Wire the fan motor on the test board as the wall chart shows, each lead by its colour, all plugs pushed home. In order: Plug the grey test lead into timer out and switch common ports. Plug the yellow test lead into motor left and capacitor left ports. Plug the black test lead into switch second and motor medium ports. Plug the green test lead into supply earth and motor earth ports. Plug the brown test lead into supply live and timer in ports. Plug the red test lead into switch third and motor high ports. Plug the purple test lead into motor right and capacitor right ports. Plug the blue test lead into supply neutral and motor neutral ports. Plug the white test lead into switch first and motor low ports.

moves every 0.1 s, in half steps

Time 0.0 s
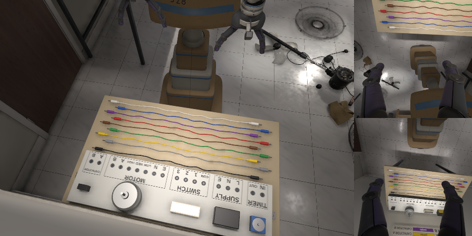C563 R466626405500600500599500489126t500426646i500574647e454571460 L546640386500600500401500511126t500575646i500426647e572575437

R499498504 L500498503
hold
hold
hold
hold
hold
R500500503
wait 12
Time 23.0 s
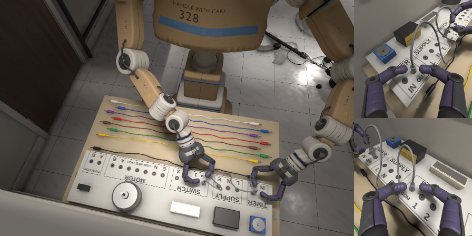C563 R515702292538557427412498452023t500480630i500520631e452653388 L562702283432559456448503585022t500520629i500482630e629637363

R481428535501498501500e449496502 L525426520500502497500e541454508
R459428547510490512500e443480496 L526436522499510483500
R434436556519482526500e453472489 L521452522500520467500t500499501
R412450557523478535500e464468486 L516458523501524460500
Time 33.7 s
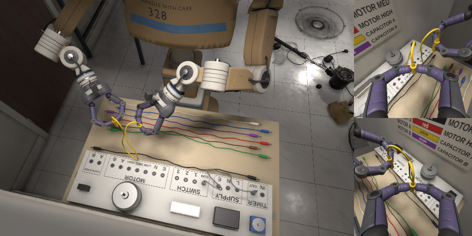C563 R440661329547555432418498442007t500487630i500510630e380648411 L460660325430556455448505585007t500513631i500490631e557652364

B501443499
B501450499
B501461499
B501473500
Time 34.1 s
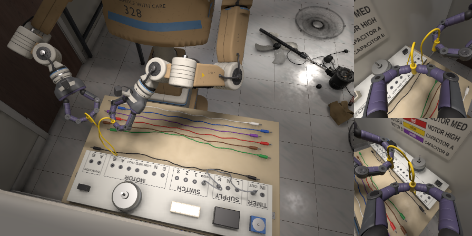C563 R420661333547555431418498442007t500487630i500510630e359648415 L440660328430556455448505586007t500513631i500490631e536652368

B500487500
hold
hold
hold
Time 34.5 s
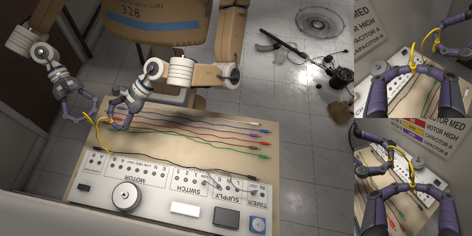C563 R420661333547556432418498442007t500487630i500510630e356648415 L440660328430556455448505586007t500513631i500490631e533652369

hold
hold
hold
hold
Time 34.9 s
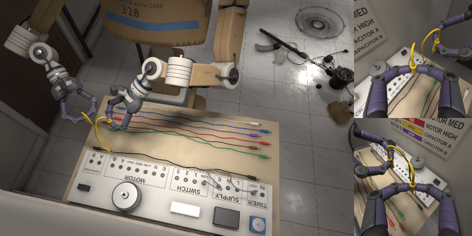C563 R419661333547555432418498442007t500487630i500510630e356648416 L439660328430556455449505586007t500513631i500490631e533652369

hold
hold
hold
hold
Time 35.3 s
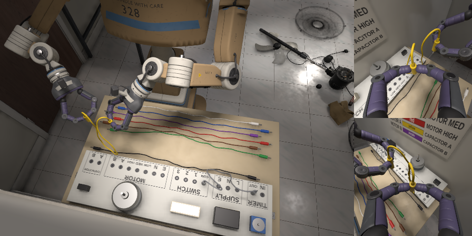C563 R419661333547555432418498442007t500487630i500510630e356648416 L439660328430556455448505586007t500513631i500490631e533652369

hold
R494482459 L494482459e480488495
R486470416 L484470417e467464483
R482472396i500486491 L481472397t500489493i500516490
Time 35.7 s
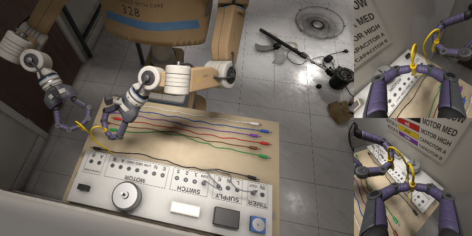C563 R417657321548556432419499442007t500487630i500510630e358644410 L436657316430556456449504586007t500513631i500490631e529648367

R481482397t500512493i500483489 L482482396t500487491i500519487
R481498400t500513491i500480486 L482496399t500485490i500521485
R482516407t500515490i500478484 L482514407t500483488i500524482
R484546423t500517488i500475481 L487544423t500482487i500526480
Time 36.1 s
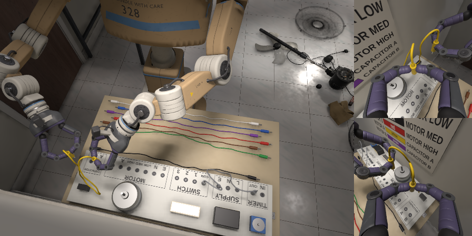C563 R413659299548556432419499442007t500487630i500510630e366636398 L432659295430556456449504586006t500513630i500490630e522635362

R490572447t500519486i500473478 L494572445t500480485i500528477
R498588487 L504588484
R505596524 L511596524
R512596549t500518486 L515594549t500482486i500527479
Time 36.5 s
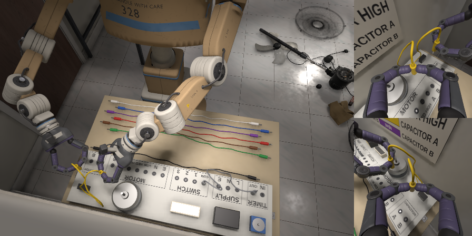C563 R412679297548556432419499442007t500487630i500511630e371642399 L432679293430556455449504586006t500513630i500489630e519639365

R514590559t500515489i500477483e489564550 L515590560t500485489i500523484e534574531
R514578559t500512492i500481488 L515578560t500489492i500518489
R513568553t500509494i500487492 L513568556t500490493i500515491
R511546538 L510544539
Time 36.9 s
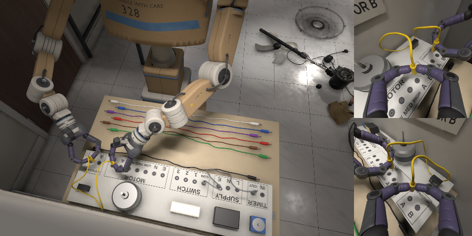C563 R415696309547556432418498442007t500487630i500510630e368655410 L434696305430556455448505586007t500513631i500490631e527655372

R507524522 L508524521
L503508508
R503500503
L503496503
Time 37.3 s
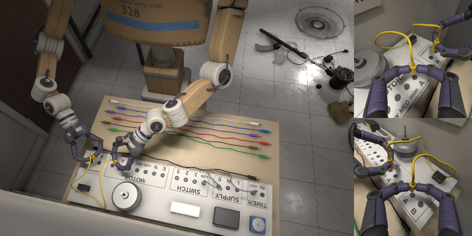C563 R415698310547555431418498442007t500487630i500511630e368657413 L435698306430556455448505586007t500513631i500490631e528657374

hold
hold
hold
R499510501503500503500 L501512501497500506500
R497524500506500505500 L503528500493500510500
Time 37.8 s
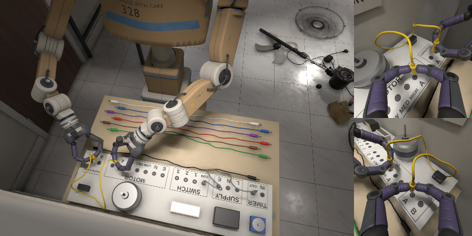C563 R415699310547556432418498442007t500487630i500511630e369657412 L435699306429554455448504586007t500513631i500490631e528658375

R500524500 L504528501493500507500t500489493i500516490
R501518501501500501500 L504520501t500490493i500515491
R503514503 L503514503499500501500
R501510501 L503510503
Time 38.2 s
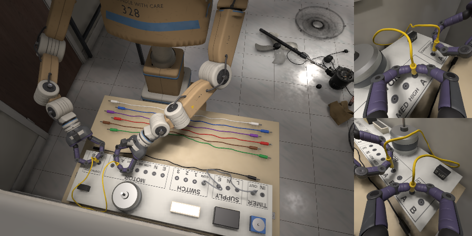C563 R414705310546558433418498442007t500487630i500511630e370657411 L435705306428551453448505586007t500513631i500490631e527660376

R503508503 L503508503
R502506504 L503508503
R502502504
R503500503
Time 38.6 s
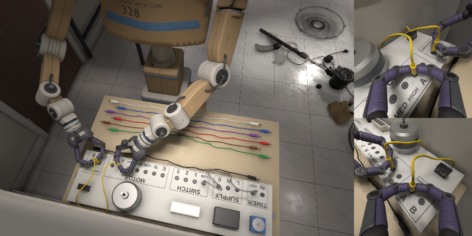C563 R414706310546558433418498442007t500487630i500511630e371658411 L435706306427550453448505585007t500513630i500490630e527660377

Lt500490494
Rt500510494i500484490 Lt500489493i500516490
Rt500513491i500480486 Lt500486491i500520487
R502504504t500515490i500477484 L503504503t500484489i500523484
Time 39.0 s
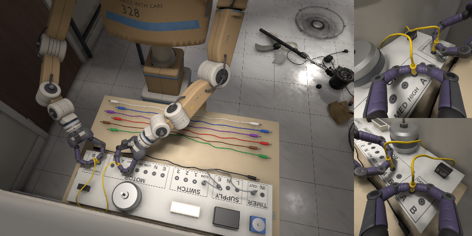C563 R414707310546558433418498442007t500487629i500511630e371658411 L435707306427550453448505585007t500513630i500490630e527660377

R502510504t500517488i500475481 L504510504t500483487i500525481
R500516506t500518486i500473478 L506516505t500481486i500527479
R500518506 L504516504t500480485i500528477
R500518506t500518487 L507518504
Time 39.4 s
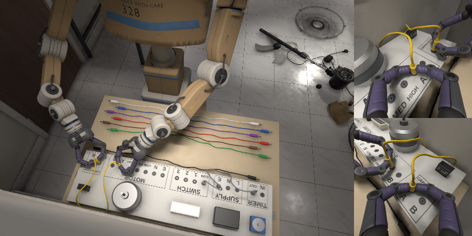C563 R414708310546558433418498442007t500487629i500511630e372658411 L435708306427550453448505585007t500513630i500489630e526660377

R500522506 L507522504
R499526507 L507526504
R500526506 L507528504
L507524504
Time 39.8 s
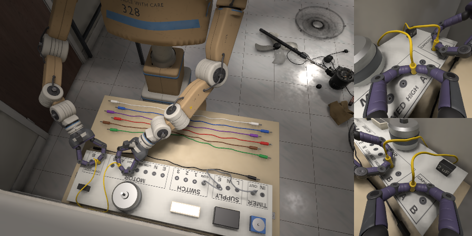C563 R414710310546557432418498442007t500487629i500511630e373658411 L435710306427549453448505585007t500513630i500489630e524660377

R499522507
hold
hold
R502508504t500514491i500478485 L506508503t500485490i500523484
R503496503t500505497i500491496 L504496501t500495497i500509496
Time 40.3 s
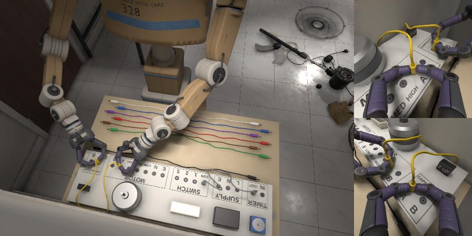C563 R414710310546558433418498442007t500487629i500511630e373658411 L435710306427550453448505585007t500513630i500489630e524659377

R504494504t500499500i500501500 L506494503t500501500i500499500
R504492504t500497500i500503500 L506492503t500503500i500497500
R503484506t500495500i500505500 L506484505t500505500i500494500
R500472508t500493501i500507500 L507470507t500507500i500492500
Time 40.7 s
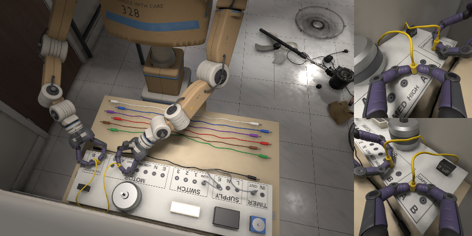C563 R414709310546559433418498442012t500484629i500514630e372658411 L435709306428551453448505585013t500516631i500487631e526660377

R496456513t500496500i500506500 L512456511t500505499i500494500e527500492
R491444519t500499500i500504500e471484508 L517444513t500501499
R485432525i500501500e462480511 L525432517i500499500
R483428530500496503500 L532428519499504499500t500498500
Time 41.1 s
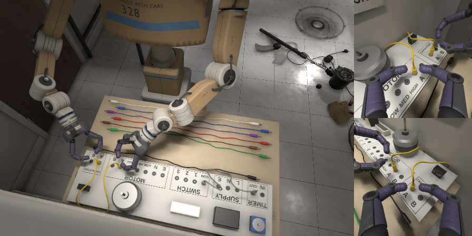C563 R412698314546559433418498443021t500481630i500519630e365656415 L439698308428551453448505585022t500520630i500481631e534661377

R481438529498482514500 L542436520491518486500
R480452525494466527500 L552444515482532475500
R475462524493458534500 L563458509478540468500
R474468522494460536500 L564470505479540470500
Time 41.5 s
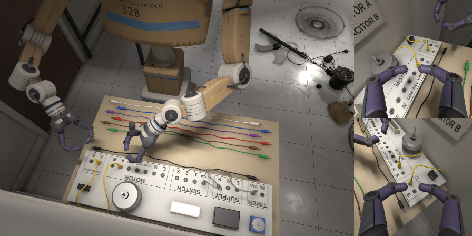C563 R407688320548564440433482428021t500481630i500519630e358648414 L449686312428557460467522592021t500519630i500481631e545656371

R482480516497474524500 L544482503488526481500
hold
R500496503 L503496503
L501496501500502500500
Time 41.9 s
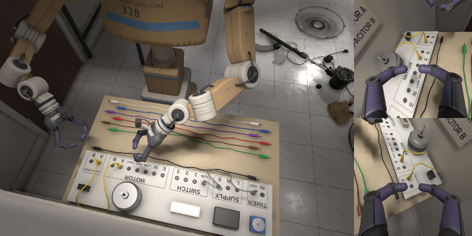C563 R404686321547568444444475421021t500481630i500519630e356644412 L454685312429561465480530593021t500519630i500481631e548652368

hold
hold
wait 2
L500496503
L499496504
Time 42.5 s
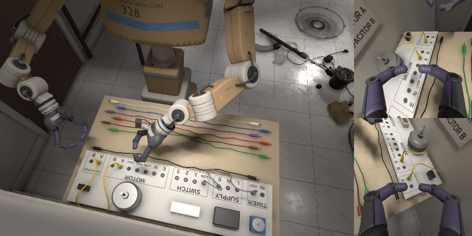C563 R405686321548568444444475421021t500481630i500519630e356644412 L454684312429561466480530593021t500519630i500481631e548651368

hold
hold
hold
B500503500
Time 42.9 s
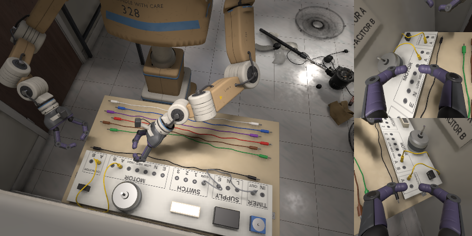C563 R405686321548568444444475421021t500481630i500519630e356644412 L454684312429561466480530593021t500519630i500481631e548651368

B501514500
L504498501 B501529499
B502543499
B502552500
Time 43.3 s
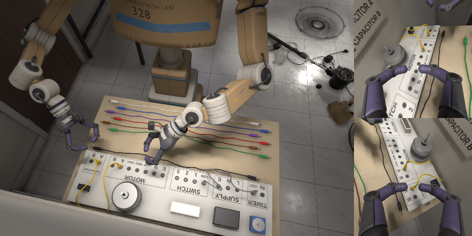C563 R418685318547568444444475421021t500481630i500519630e367644409 L468684308429561466480530593021t500519630i500481631e560652366

B502556500
B503555499
B502548499
B501537500
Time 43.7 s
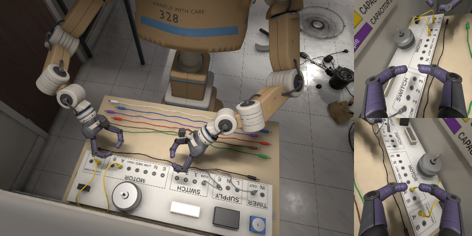C563 R440686313547568444444475421021t500481630i500519630e389644404 L490685303428561466481530594021t500519630i500481631e581651360

B501523500
hold
hold
hold
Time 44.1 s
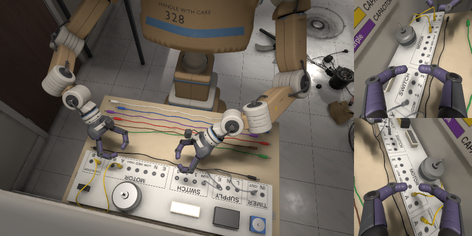C563 R442686312547568444443475422021t500481630i500519630e395644403 L492684302429561466481530594021t500519630i500481631e586651358

hold
hold
hold
hold
